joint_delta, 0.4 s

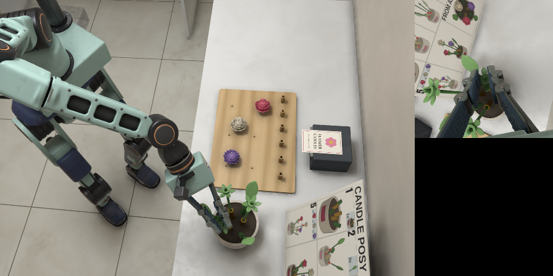R joints 41 51 53 103 77 -35 107, 697 -54 194, 62 -11 -77, -45 -86 -24, 17. Torso joints 420. Camera 916 -268 1162, -35 34 -87, 78 62 -7

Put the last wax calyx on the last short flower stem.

R500501499500498500502517
